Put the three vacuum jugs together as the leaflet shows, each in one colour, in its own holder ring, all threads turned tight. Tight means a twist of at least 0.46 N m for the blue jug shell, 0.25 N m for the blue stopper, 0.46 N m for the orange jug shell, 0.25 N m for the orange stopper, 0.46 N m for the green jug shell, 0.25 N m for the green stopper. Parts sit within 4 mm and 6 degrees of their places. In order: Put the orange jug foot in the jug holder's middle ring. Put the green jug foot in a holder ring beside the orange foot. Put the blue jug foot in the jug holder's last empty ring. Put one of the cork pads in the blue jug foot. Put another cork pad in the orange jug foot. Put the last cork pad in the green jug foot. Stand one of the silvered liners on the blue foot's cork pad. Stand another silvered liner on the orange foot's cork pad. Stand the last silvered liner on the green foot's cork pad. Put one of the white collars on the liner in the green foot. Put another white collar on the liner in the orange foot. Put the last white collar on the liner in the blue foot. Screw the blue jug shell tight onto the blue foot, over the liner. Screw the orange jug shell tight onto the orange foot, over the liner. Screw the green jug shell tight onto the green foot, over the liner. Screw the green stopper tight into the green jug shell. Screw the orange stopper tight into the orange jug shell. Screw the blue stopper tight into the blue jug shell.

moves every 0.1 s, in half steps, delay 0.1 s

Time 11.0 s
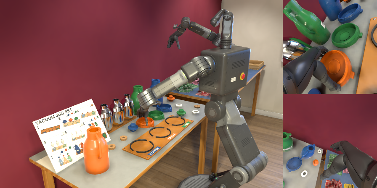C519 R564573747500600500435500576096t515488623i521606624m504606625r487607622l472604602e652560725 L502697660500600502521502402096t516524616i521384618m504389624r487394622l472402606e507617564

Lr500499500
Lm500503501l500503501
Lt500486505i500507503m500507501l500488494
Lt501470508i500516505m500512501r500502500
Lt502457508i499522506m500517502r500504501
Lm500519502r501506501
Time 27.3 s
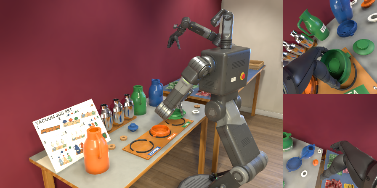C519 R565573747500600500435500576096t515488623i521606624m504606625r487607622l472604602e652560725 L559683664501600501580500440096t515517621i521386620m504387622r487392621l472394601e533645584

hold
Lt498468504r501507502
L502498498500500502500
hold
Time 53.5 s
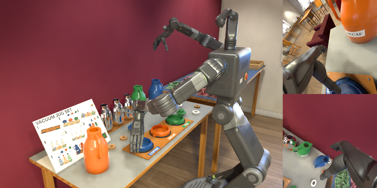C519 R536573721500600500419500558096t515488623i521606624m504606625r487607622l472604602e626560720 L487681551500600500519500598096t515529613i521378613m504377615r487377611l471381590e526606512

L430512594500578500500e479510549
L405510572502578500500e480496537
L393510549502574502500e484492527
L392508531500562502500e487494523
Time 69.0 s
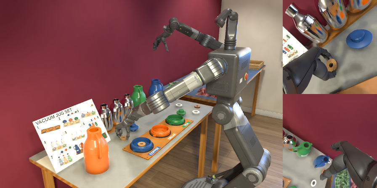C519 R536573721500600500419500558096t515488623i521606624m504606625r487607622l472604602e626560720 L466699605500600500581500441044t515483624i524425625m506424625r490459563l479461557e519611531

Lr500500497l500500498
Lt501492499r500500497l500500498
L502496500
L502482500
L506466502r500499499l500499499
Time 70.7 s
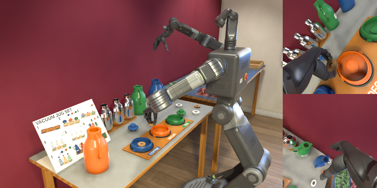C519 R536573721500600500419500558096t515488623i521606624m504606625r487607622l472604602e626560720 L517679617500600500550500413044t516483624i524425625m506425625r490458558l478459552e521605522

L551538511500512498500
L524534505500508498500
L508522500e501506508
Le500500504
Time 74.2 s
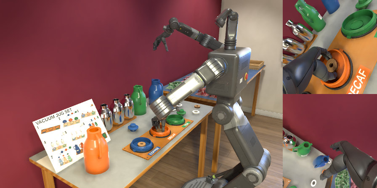C519 R536573721500600500419500558096t515488623i521606624m504606625r487607622l472604602e626560720 L528696620500600500541499409054t515489625i524420625m506419625r490458558l478459553e524616527

Lr500501503
Ll500500501
Lm500499501r500500501
Lr500500501l500501501
hold
L502496498
L502484498l501501501
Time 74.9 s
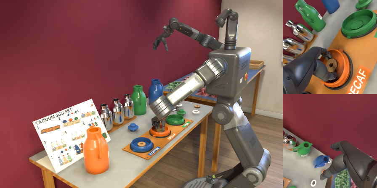C519 R536573721500600500419500558096t515488623i521606624m504606625r487607622l472604602e626560720 L528696620500600500541499409056t515489624i524418625m506418626r490459563l478460556e524616527

L500466500r500500501
L498442500r500500502l501500501e486470493
L494420502l500500502e483458491
L479408511r500500502e478450495
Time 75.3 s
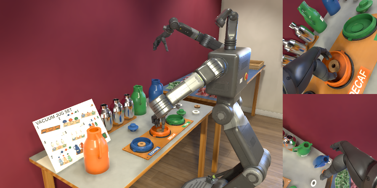C519 R536573721500600500419500558096t515488623i521606624m504606625r487607622l472604602e626560720 L528689620500600500541500409056t515489624i524418625m506418626r490460564l479461557e522613526

L457402521500500502500e476448504
L434418532e475454514
L418436537500498500500e476462525
L413452539e478468531
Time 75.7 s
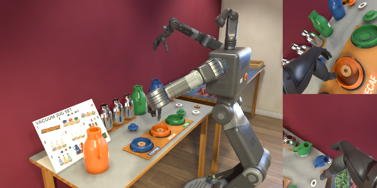C519 R536573721500600500419500558096t515488623i521606624m504606625r487607622l472604602e626560720 L519671624499600500541500409056t515489624i524418625m506418626r490460566l478461559e518603526

L422464535
L444476527
L465482518
L483490509
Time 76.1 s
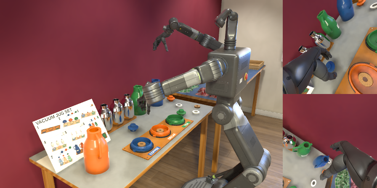C519 R536573721500600500419500558096t515488623i521606624m504606625r487607622l472604602e626560720 L503664631500600500541500409056t515489624i524418625m506418626r490460566l478461559e514598532

hold
L500498498
hold
hold
hold
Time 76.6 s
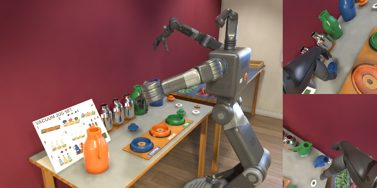C519 R536573721500600500419500558096t515488623i521606624m504606625r487607622l472604602e626560720 L501663632500600500541500409056t515489624i524418625m506418626r490460566l478461559e513597533

R500502496496500502500
R499506490492500503500
R497512484486500507500
R494518476477500509500
R492522469469500510500
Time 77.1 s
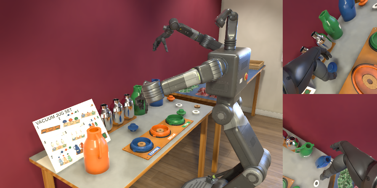C519 R535575719497600495419501558096t515488623i521606624m504606625r487607622l472604602e626561721 L501663632500600500542500409056t515489624i524418625m506418626r490460566l478461559e514597533

R490524463463502514500
R493524457455504515500
R493520451449504515500
R495516450441506516500e517544509
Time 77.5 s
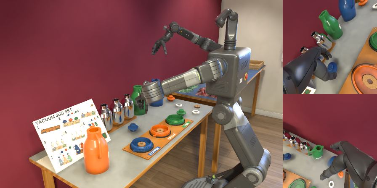C519 R532580711489595469419509558096t515488623i521606624m504606625r487607622l472604602e628568722 L501663632500600500542500409056t515489624i524418625m506418626r490460566l478461559e514597533

R497510448433510516500e525550510
R501500450425514515500e531552510 L502498500
R507492454419514513500e528560506
R512478463411516510500e534562504
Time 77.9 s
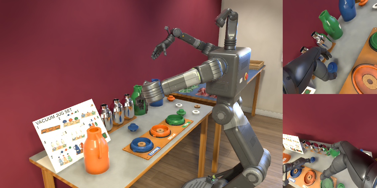C519 R531582698476569432421527555096t515488623i521606624m504606625r487607622l472604602e632578724 L501663632500600500542500409056t515489624i524418625m506418626r490460566l478461559e514597533

R516468475405520508500
R521462491400522504500
R528452508394522501500
R534450526390522499500
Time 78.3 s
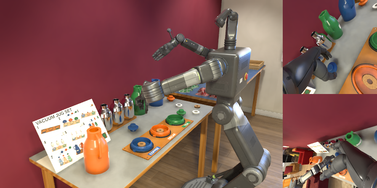C519 R533574692462512408425555538096t515488623i521606624m504606625r487607622l472604602e641591725 L501663632500600500542500409056t515489624i524418625m506418626r490460566l478461559e514597533

R539452547384522495500
R546456567382520493500
R551464585378518490500
R554476600376516490500
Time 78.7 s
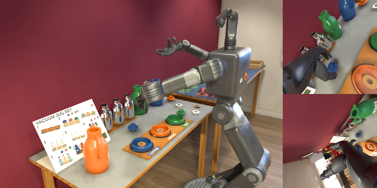C519 R540561702448445434431572495096t515488623i521606624m504606625r487607622l472604602e654602724 L501663632500600500542500409056t515489624i524418625m506418626r490460566l478461559e514597533

R557490610374514488500
R561508612374512488500
R563524608374510488500
R562540602374508490500
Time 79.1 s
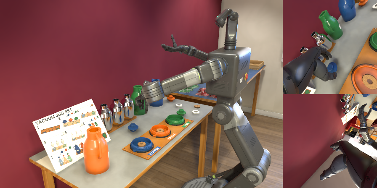C519 R551558727437422505434550444096t515488623i521606624m504606625r487607622l472604602e669608720 L501663632500600500542500409056t515489624i524418625m506418626r490460566l478461559e514597533

R562556594372508492500
R561568580374508492500
R558578564376508492500
R557582548376510494500
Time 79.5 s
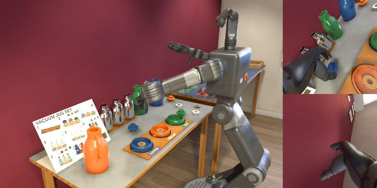C519 R563571750434461565432493427096t515488623i521606624m504606625r487607622l472604602e684609715 L501663632500600500542500409056t515489624i524418625m506418626r490460566l478461559e514597533

R554582531382514497500
R553580519388518497500e537502478
R556578509394522495500e532510476
R560572498406524492500e532508476
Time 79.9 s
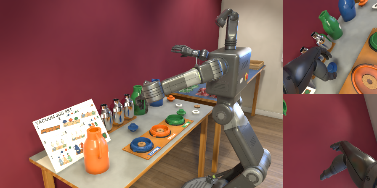C519 R575591758441528576426445462096t515488623i521606624m504606625r487607622l472604602e695606711 L501663632500600500542500409056t515489624i524418625m506418626r490460566l478461559e513597533

R569560492419524489500e533496478
R571544492435522486500e535484482
R569530490447522483500e533472488
R563522486455520481500e529466492
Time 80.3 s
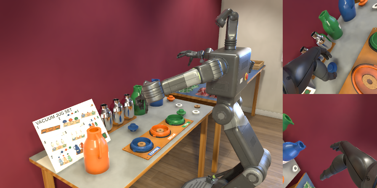C519 R589606757455572554419442511096t515488623i521606624m504606625r487607622l472604602e702606706 L501663632500600500542500409056t515489624i524418625m506418626r490460566l478461559e513597533

R555516479461518480500e524464496
R550512475465516480500e520464497
R544508473467516480500e518466499
R540506470469514482500e512466501
